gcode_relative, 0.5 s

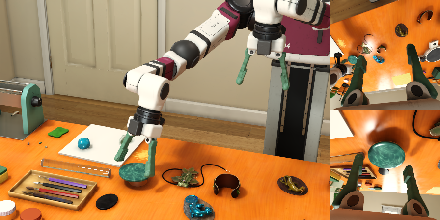R 656 -357 56, 34 -16 -93, 44 90 0, 100. L 523 -59 278, 0 0 -100, 0 100 0, 100. Camera 1773 86 780, -86 -28 -43, -31 95 1

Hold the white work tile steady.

T1 G91 G1 X0.4 Y-0.2 Z-12.3
